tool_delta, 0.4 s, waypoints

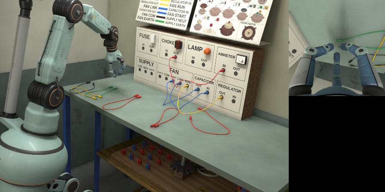R -126 518 1810, 16 95 26, -98 20 -10, 20, tips 0 -18 147, 16 9 147, -15 9 147. Base. Camera 630, 2 34 94, 100 -7 0

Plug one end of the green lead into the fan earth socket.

R458555539493505430501t500500500i500500500m499501500
